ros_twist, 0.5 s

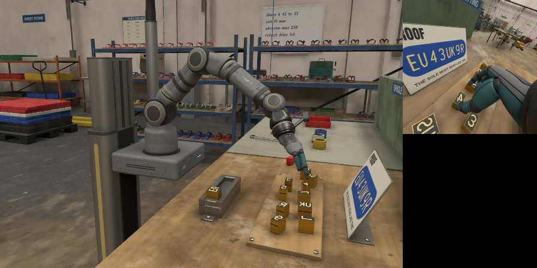R 614 -192 83, 39 9 -92, 21 -98 0, 31, tips 13 10 104, 13 69 105, 5 37 63. Base. Camera 650 -1089 385, -35 91 -22, 93 36 0

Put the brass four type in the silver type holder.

twist: {linear: {x: 0.000, y: -0.001, z: -0.018}, angular: {x: 0.00, y: 0.01, z: 0.00}}
gripper: {position: 0.031}
thumb: {thumb_x: 0.000, thumb_y: 0.000, thumb_z: 0.000}
index: {index_x: 0.000, index_y: 0.000, index_z: 0.000}
middle: {middle_x: 0.000, middle_y: 0.000, middle_z: 0.000}
cmd_vel: {linear: {x: 0.000, y: 0.000}, angular: {z: 0.000}}
